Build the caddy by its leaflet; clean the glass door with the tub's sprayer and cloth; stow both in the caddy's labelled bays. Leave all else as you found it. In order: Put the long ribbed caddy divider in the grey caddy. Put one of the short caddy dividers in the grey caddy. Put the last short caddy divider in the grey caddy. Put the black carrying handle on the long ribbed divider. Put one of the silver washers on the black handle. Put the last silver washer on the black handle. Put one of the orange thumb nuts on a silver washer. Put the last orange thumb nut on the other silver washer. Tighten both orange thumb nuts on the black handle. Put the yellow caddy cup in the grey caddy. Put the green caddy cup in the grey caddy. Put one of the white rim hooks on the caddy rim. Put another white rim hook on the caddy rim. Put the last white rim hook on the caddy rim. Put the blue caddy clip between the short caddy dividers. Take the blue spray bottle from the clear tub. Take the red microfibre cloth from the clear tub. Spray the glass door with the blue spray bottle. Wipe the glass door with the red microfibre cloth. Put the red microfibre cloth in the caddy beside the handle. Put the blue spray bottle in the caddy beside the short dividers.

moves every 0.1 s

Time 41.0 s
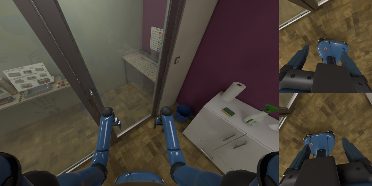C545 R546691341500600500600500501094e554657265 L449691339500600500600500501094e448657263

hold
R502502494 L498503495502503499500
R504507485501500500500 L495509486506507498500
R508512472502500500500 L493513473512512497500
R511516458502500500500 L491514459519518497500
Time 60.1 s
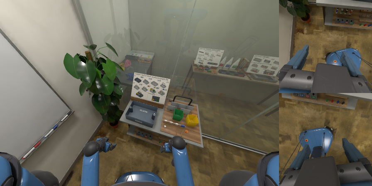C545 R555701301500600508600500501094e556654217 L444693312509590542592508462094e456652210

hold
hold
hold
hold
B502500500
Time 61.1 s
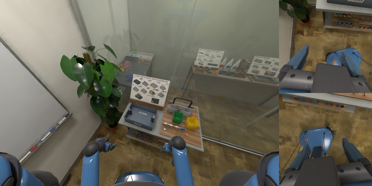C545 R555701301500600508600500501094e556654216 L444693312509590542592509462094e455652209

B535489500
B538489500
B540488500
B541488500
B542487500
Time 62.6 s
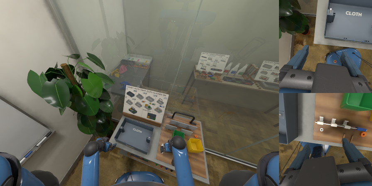C545 R555702300499600507600500501094e556654216 L444693311509590542592509462094e455652209

hold
hold
hold
hold
R504495506500498500460
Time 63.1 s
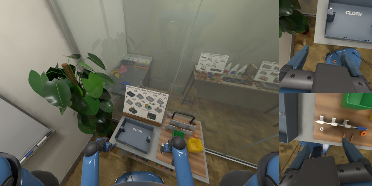C545 R555701301500600508600500502094e556654217 L444693312509590542592509462094e455652210

R509491511500494500460
R519496521499488499460
R528504531499482499500
R535507541499477499460
R539508546498474498460
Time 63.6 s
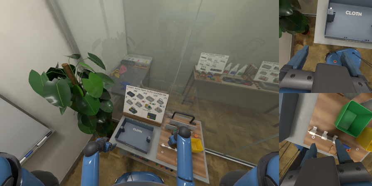C545 R569701317498600506594500533054e554658234 L444693312509590542592509462094e456652210

R541508548498473498500
R541508547499474499500
R541506547499474499500
R541504547499473498500
R541503547500473498500
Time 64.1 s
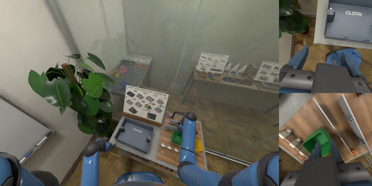C545 R591705343498600502566500575029e563656265 L444693312509590542592509462094e455652210

R540503547500473498500
R537503543499476498500
R533503538499479498500
R523502527500484499500
R514500517500490499500
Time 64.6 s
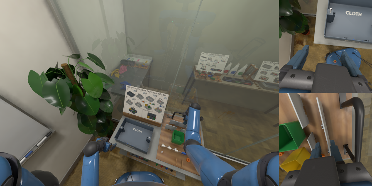C545 R608707362499600499533501594029e575645289 L444693312509590542592509462094e455652209

R506500508
R501499502501499499500
hold
hold
R500509499
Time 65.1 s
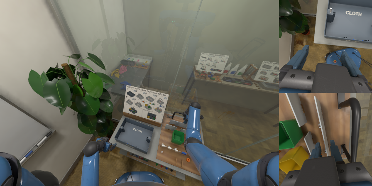C545 R609707364500600500531500595029e576644291 L444693312509590542592509462094e455652210

R500517498
R500521497
R500521498
R500518499
R499513500
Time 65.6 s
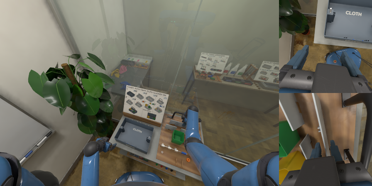C545 R609718363500600500531500595029e577643292 L444693312509590542592509462094e455652210

R499507500
hold
hold
R500500500500500500471
hold
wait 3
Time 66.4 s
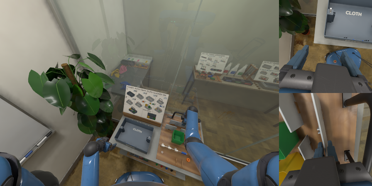C545 R609719363500600500531500595008e577643292 L444693312509590542592509462094e455652210

hold
R500498499
R500489499
R499479498
R494474494
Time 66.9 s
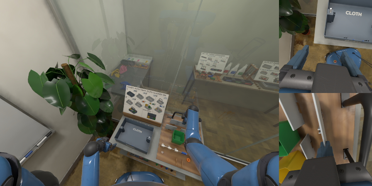C545 R609715363500600500531500595003e576644291 L444693312509590542592509462094e455652209

R486472490
R477465484
R468459479
R458461478
R451468480500500501500
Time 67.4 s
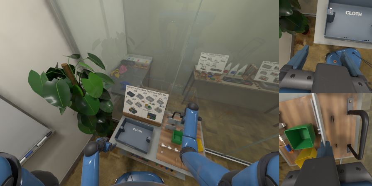C545 R595696354501600501531499595003e568651280 L444693312509590542592509462094e455652210

R445479485501500500500
R440488489501501500500
R437494492501501500500
R436497494501500500500
R437498494501500500500
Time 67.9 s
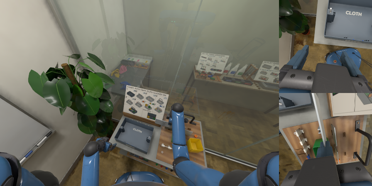C545 R562689348502600503532497595003e557655270 L444693312509590542592509462094e455652210

R437497494502500500500
R436497494502500500500
R436498494502501501500
R436498495502501501500
R436497495502500500500
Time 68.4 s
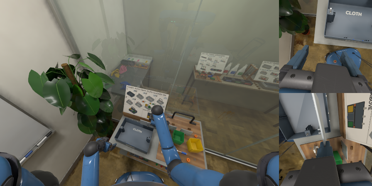C545 R528687344503600506533493594003e549656268 L444693312509590542592509462094e455652210

R436497494
R437497495502500500500
R443498495
R451501495
R464513496497500502500
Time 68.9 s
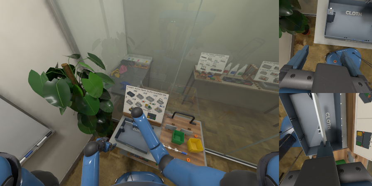C545 R497687340504600509533490594003e538653272 L444693312509590542592509462094e455652210

R477524497494501503500
R489524498494501503500
R497518499496500502500
R500510499498500501500
hold
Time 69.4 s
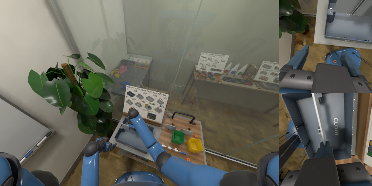C545 R491697339501600500534500594003e535652274 L444693312509590542592509462094e455652210

hold
R499499500
hold
R500501502
R500501502
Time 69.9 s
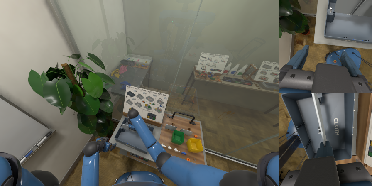C545 R491697339501600500534500594003e535651275 L444693312509590542592509462094e455652210

R500501501
R500502500
R500505500
R500508500
R500509500
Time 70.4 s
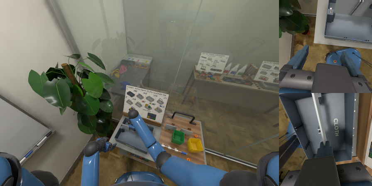C545 R491700340501600500534500594003e535651275 L444693312509590542592509462094e455652210

R500507500
R500504500
hold
hold
hold
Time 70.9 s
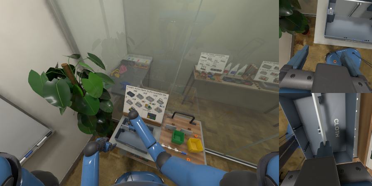C545 R490702340501600500534500594003e536652275 L444693312509590542592509462094e455652210

R500510500
R500522500
R500530500
R500533500
R500527500
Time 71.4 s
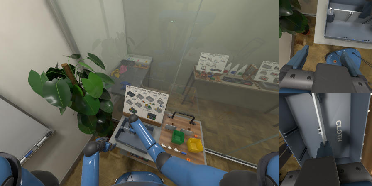C545 R490716340501600500534500594003e536652274 L444693312509590542592509462094e455652210

R501518499
R506510498
R512505495
R516502493
R516500493
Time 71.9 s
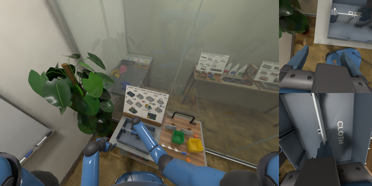C545 R495720338500600500534500594003e539653272 L444693312509590542592508462094e456652210

R511500496
hold
hold
hold
R501500499500500500525
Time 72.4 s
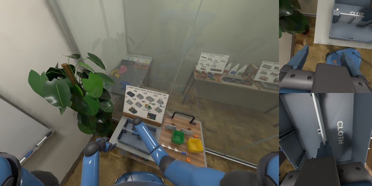C545 R497720337500600500534500594003e540654270 L444693312509590542592509462094e456652210

hold
hold
hold
hold
hold
hold
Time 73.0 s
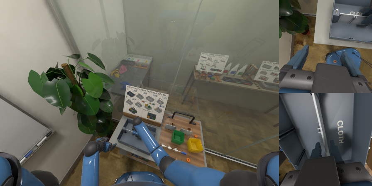C545 R497720337500600500534500594028e540654270 L444693312509590542592509462094e455652210

hold
R500494500
R500485500
R500479500
R501477500
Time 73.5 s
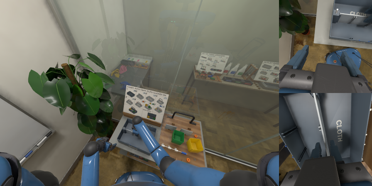C545 R497715337500600500534500594028e540654270 L444693312509590542592509462094e455652210

R508482502
R518491504
R532498507
R545500510500499500500
R554500512
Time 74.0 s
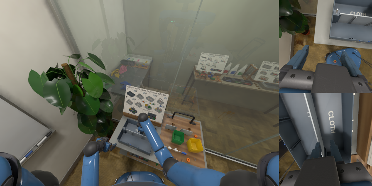C545 R511710341500600500534500594028e545655268 L444693312509590542592508462094e456652210

R556501512
R556500512
R556499512500499500500
R556498512
R557497513
